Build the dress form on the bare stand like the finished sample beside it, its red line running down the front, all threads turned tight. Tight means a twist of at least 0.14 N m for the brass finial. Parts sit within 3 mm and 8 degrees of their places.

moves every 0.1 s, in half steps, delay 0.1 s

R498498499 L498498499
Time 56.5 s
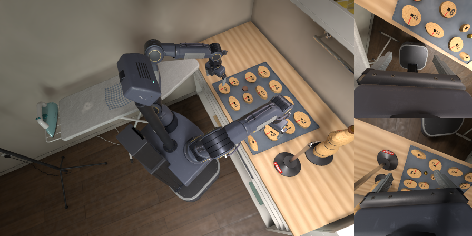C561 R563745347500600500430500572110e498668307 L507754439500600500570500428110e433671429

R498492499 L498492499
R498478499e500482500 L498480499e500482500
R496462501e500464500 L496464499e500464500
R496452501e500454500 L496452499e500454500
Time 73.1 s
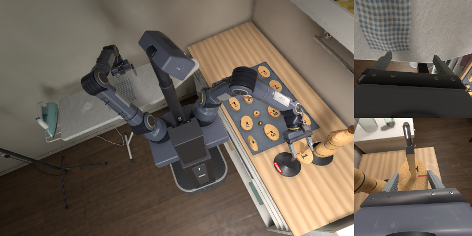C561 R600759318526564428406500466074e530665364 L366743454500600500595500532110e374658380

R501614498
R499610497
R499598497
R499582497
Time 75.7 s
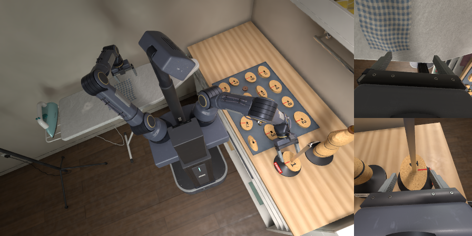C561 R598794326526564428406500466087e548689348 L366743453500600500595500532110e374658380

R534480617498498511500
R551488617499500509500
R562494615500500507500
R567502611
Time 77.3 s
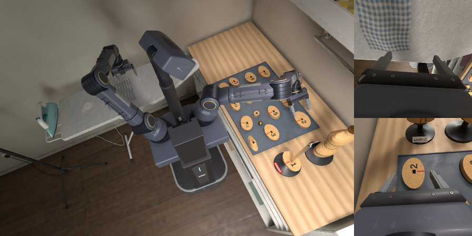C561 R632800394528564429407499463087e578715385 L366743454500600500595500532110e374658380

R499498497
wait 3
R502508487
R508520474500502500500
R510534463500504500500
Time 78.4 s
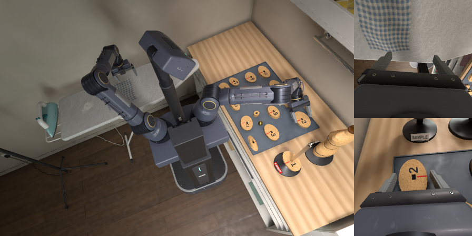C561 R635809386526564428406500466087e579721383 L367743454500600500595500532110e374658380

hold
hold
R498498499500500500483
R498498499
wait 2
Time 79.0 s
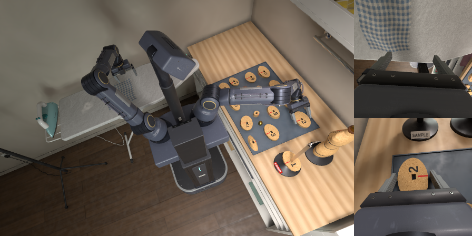C561 R635811385526564428406500465087e579723383 L366743454500600500595500532110e374658380

hold
hold
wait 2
R497478498
R495454497
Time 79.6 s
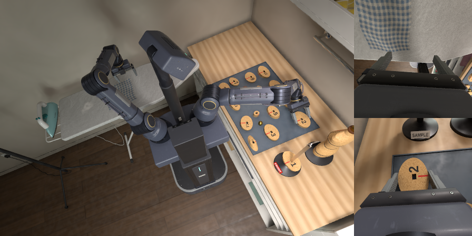C561 R635811385526564428406500465076e579723383 L366743454500600500595500532110e374658380

R490426493503500499500
R483406489506500499500
R473390479516500498500
R461388471526500498500
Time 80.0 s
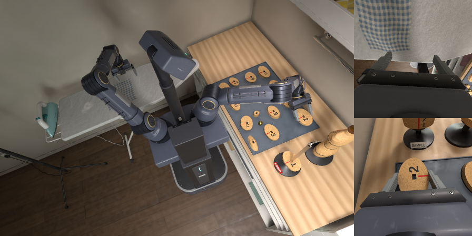C561 R633797384527566430406501465076e576711379 L366743454500600500595500532110e374658380

R453386463529498496500
R445392460528498497500
R441396455521498502500e395400455
R438394449509500504500e394412471
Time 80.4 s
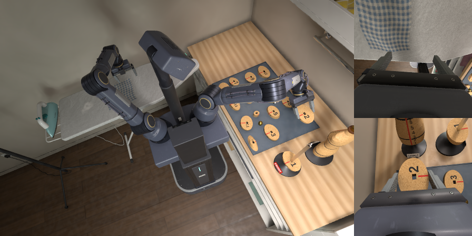C561 R624774378530577443407510465076e558686367 L366743453500600500595500532110e374658380

R436396445498500506500
R436396442490500508500
R437396440484500506500e406438514
R437394436478502504500e408450510
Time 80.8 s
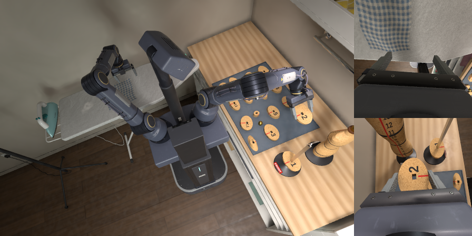C561 R611753367527579445407507464076e536669365 L366743453500600500595500532110e374658380

R439394437476504500500e412464501
R441394438475504498500e412478487
R444402443481502497500
R447414447488502497500
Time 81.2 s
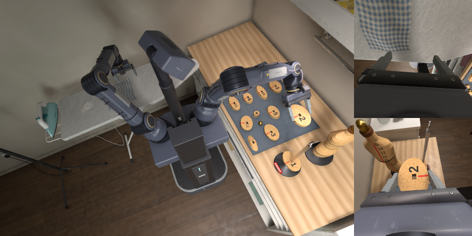C561 R598731355526569432406501465076e517660365 L366743454500600500595500532110e374658380

R459438460
R472458474
R486478485
hold
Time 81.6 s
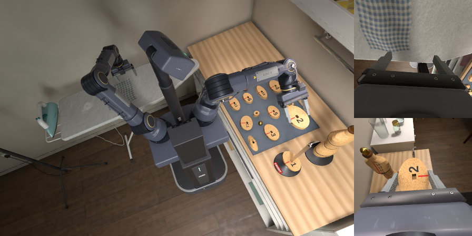C561 R589717346526565429406500465076e504661359 L366743453500600500595500532110e374658380

hold
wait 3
R501500498
R501502498
hold
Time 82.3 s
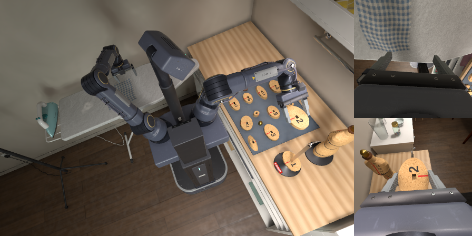C561 R589716346526565428406500466076e503661358 L366743454500600500595500532110e374658380

R500500500
hold
R501498496
R506500480
R515502460
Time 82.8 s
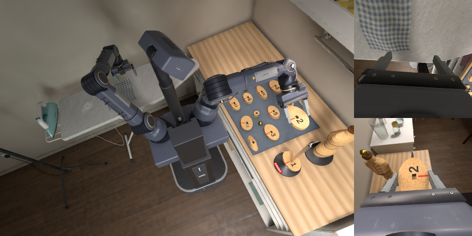C561 R589716345526565428406500466076e503661358 L366743454500600500595500532110e374658380

R527502436e510510482
R532504418e512516475
R536506408498500499500e516518472
R533510411e519520472
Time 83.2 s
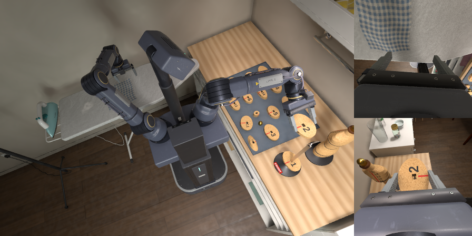C561 R594717333526565428406500466076e505663355 L366743454500600500595500532110e374658380

R527514431
R517520454
R507522478
R503524492
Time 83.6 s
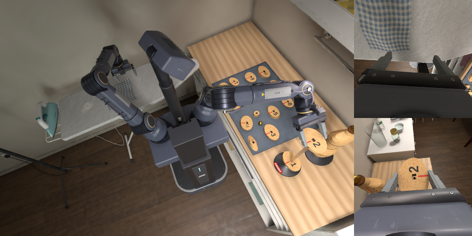C561 R600720319526564428406500466076e508667350 L366743453500600500595500532110e374658380

R500526500
R500528500
R500528500
R500528500
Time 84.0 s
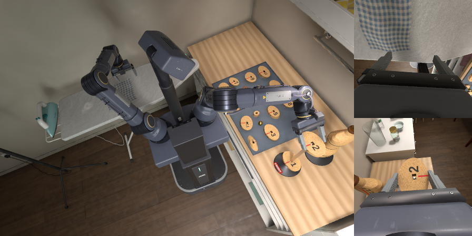C561 R600726318526564428406500466076e510668349 L366743453500600500595500532110e374658380

R500542500
R498560499e518516483
R498580499e526524476
R501596498e535532473
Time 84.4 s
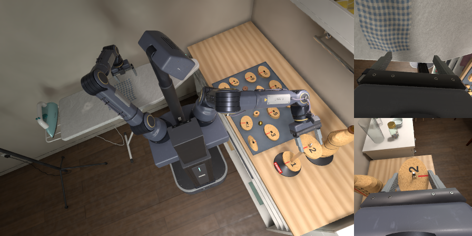C561 R600735318526564428406500466076e513669347 L366743454500600500595500532110e374658380

R501606498e543538471
R498608499e545544470
R498608499e547552467
R501608498e547560467
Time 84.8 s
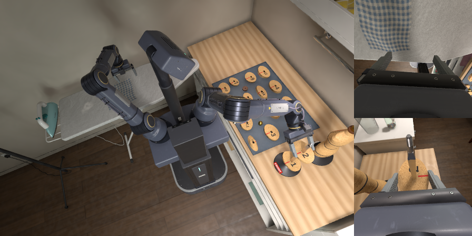C561 R600756318526564428406500466076e521677341 L366743454500600500595500532110e374658380

R501608498e549566468
R499604497e545568470
R498592499e537562474
R498580499e532560478
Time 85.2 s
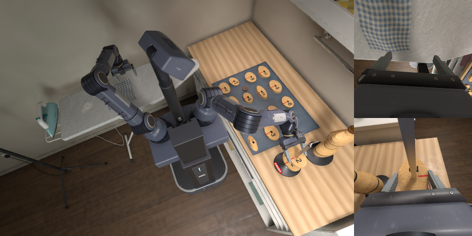C561 R600779318526564428406500466076e531690334 L366743454500600500595500532110e374658380

R500556500
R500534500502500501513
R498514499
R498504499500500500500
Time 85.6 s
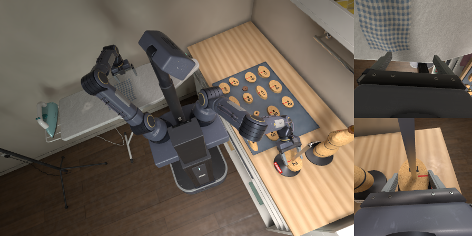C561 R600792318526564428406500466076e536700331 L366743453500600500595500532110e374658380

hold
hold
R500498500
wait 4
R499498502
hold
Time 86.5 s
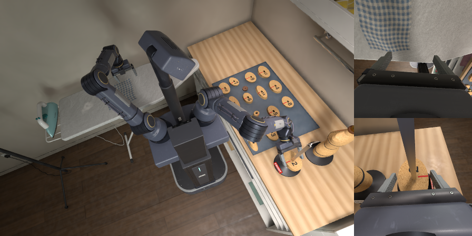C561 R600793317526564428406500466089e537701331 L366743453500600500595500532110e374658380

hold
hold
R492492519
R484486542
R476480575
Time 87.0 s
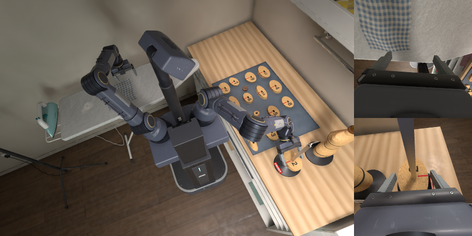C561 R599792319526564428406500466089e537700331 L366743453500600500595500532110e374658380

R468480597501500503500e525484527
R465484619500500507500e541492535
R464496625502502508500e557506544
R466508632499502504500e576522552
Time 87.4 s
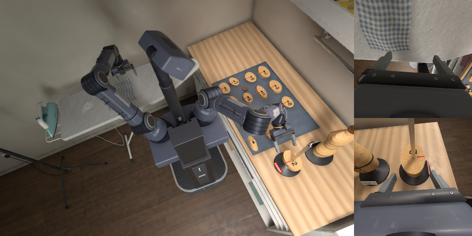C561 R593788338525565428406498466089e542697337 L366743453500600500595500532110e374658380

R469518628498502499500e586540558
R472532619498500496500e588556559
R478542601500500493500
R482544573e560548558
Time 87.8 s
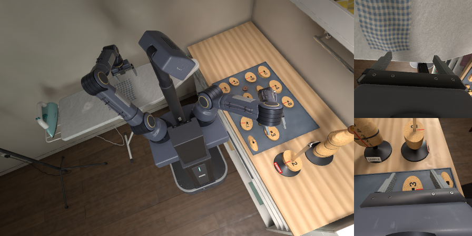C561 R587792365524564427406498466089e559704349 L366743454500600500595500532110e374658380

R489536541501500498500e538522550
R496520517e519504530
hold
hold
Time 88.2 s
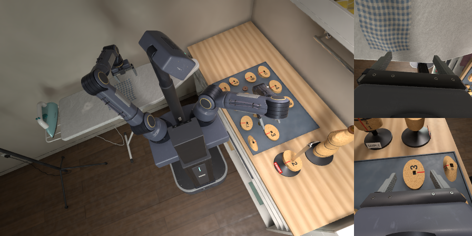C561 R585799375526564428406500466089e568711359 L366743454500600500595500532110e374658380

R498498499
hold
hold
R503510488
R507522476500498500500
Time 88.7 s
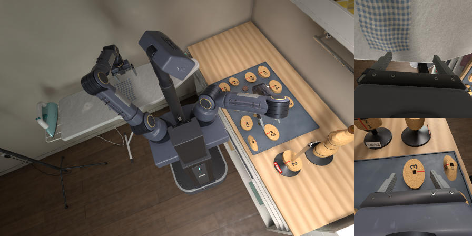C561 R584800376526564428406500466089e568710359 L366743454500600500595500532110e374658380

R510534468
R511542466
R507540476
R503532485
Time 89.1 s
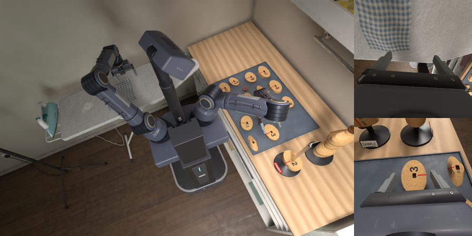C561 R587806370526564428406500465089e568714356 L366743454500600500595500532110e374658380

R501520496
hold
hold
R498498499500500500481
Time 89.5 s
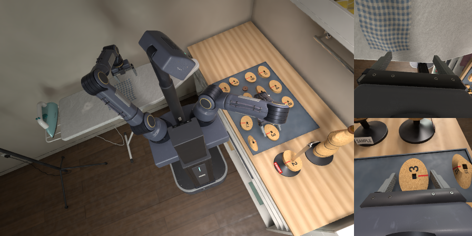C561 R587811368526564428406500465089e568718356 L366743454500600500595500532110e374658380

hold
hold
hold
hold
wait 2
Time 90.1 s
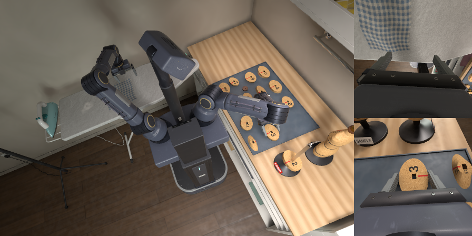C561 R587811368526564428406500465076e568718356 L366743454500600500595500532110e374658380

hold
R500480500
R499458497e486466493
R501430496e473438486
R500408490502498501500e456412487
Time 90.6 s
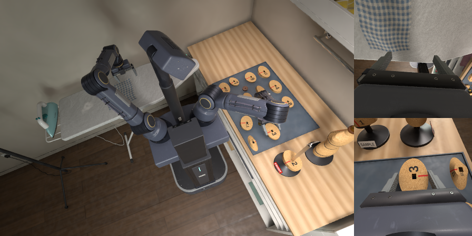C561 R587805368526564428406500465076e567714355 L366743454500600500595500532110e374658380

R503388485503496502500e434388487
R503380478504496505500e415382486
R505376472502496508500e405386491
R506376466502496508500e397398498
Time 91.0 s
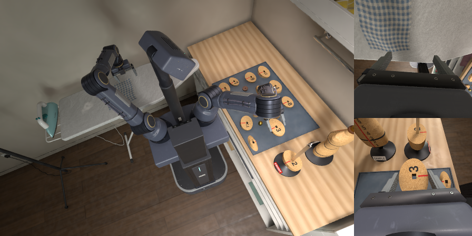C561 R588782364527567430407498463076e554693352 L366743454500600500595500532110e374658380

R506380463498500506500e403418500
R505380460495502504500e410438502
R505374460494504501500e412450498
R503376461495504497500e417464494
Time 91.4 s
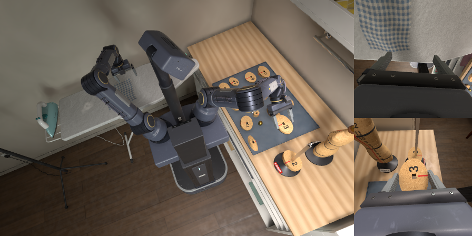C561 R589756357524567429408493463076e533674351 L366743454500600500595500532110e374658380

R501376462496504492500e420478487
R500378461500504490500e426490481
R498388467501504491500e436496481
R497402472500502493500e453498487
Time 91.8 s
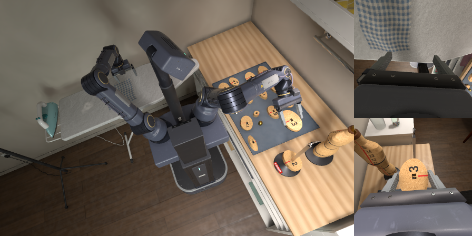C561 R589731350525565428406498465076e516669349 L366743453500600500595500532110e374658380

R497426479e468500493
R498448484
R500474490
hold
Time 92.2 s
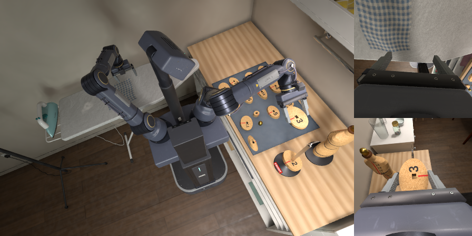C561 R589716346527564428406500465076e508669347 L366743453500600500595500532110e374658380

hold
hold
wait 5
R507502478
R516502455
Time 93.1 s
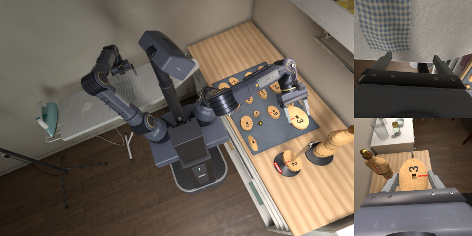C561 R589716346526564428406500465076e508669347 L366743453500600500595500532110e374658380

R528502427e499518477
R535504410e505522472
R537508402e506526470
R533512411e508524474
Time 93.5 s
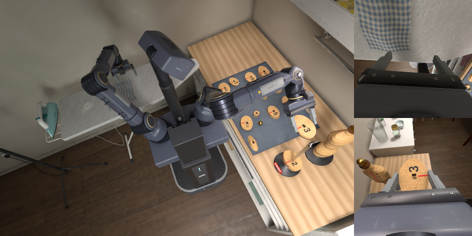C561 R594717332526564428406500465076e508672343 L366743454500600500595500532110e374658380

R524518436e509522480
R514520461
R507524483
R502526494
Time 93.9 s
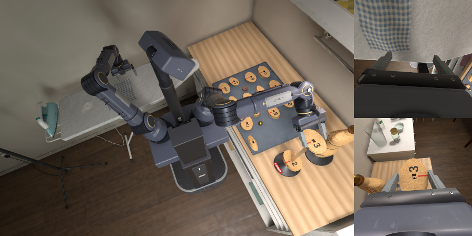C561 R600721318526564428406500465076e509676339 L366743453500600500595500532110e374658380

R499528502
R499528502
R500530500
R500536500
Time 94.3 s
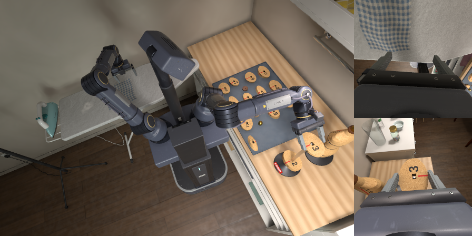C561 R600727318526564428406500465076e510677337 L366743453500600500595500532110e374658380

R500554500e513520485
R501578498e519528479
R499600497e526536476
R499610497e531542475
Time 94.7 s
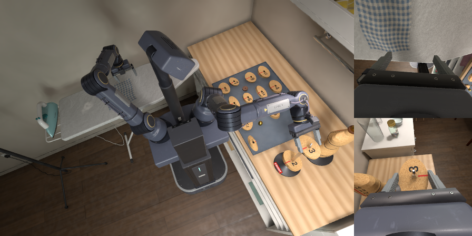C561 R600738318526564428406500465076e513681335 L366743454500600500595500532110e374658380

R501614498e537548474
R501616498e540554474
R499616497e541560475
R498614499e540564476
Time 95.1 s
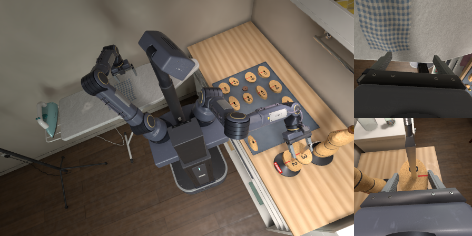C561 R600761318526564428406500465076e521691330 L366743454500600500595500532110e374658380

R498604499e536564479
R500588500
R500562500
R500538500501500498513e516514501
